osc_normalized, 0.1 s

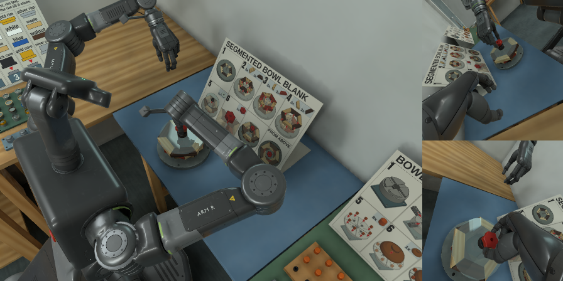R 384 84 123, 0 0 -100, 53 85 0, 24, tips 16 20 125, 14 73 125, 7 45 71, -10 41 63, -22 40 57. L 487 344 164, 0 1 -100, 1 100 1, 48, tips 15 -15 125, 23 -78 126, 6 -79 126, -10 -40 66, -21 -39 60. Base. Camera 59 -530 931, 36 50 -79, 80 -59 -1

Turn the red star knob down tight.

[0.000, 0.000, 0.000, 0.000, 0.000, 0.000, 0.38, -0.013, -0.006, 0.001, 0.008, 0.006, 0.000, 0.000, 0.000, 0.000, 0.000, 0.000, 0.000, 0.000, 0.000, 0.000, -0.002, 0.000, 0.001, 0.000, 0.000, 0.000, 0.01, 0.000, 0.000, 0.000, 0.000, 0.000, 0.000, 0.000, 0.000, 0.000, 0.000, 0.000, 0.000, 0.000, 0.000, 0.000, 0.000, 0.000, 0.000]
